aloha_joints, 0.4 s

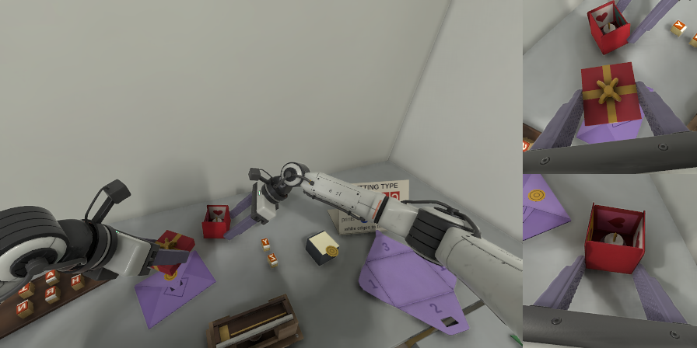R joints 55 36 -59 74 -88 56 -48, 601 -105 782, 25 65 -72, 93 -36 0, 72. L joints 49 33 -48 119 -129 86 22, 494 58 876, 43 -38 -82, -66 -75 0, 75. Torso joints 297. Base. Camera 152 -32 1283, 76 -29 -58, -36 -93 0
[0.848, 0.569, -0.841, 2.069, -2.257, 1.503, 0.388, 0.59, 0.955, 0.629, -1.036, 1.297, -1.537, 0.985, -0.836, 0.56, 0.297, 0.000, 0.000, 0.000]

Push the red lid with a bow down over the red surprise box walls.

[0.978, 0.256, -0.954, 1.755, -2.492, 1.550, 0.603, 0.59, 0.955, 0.629, -1.036, 1.296, -1.536, 0.985, -0.837, 0.54, 0.297, 0.000, 0.000, 0.000]
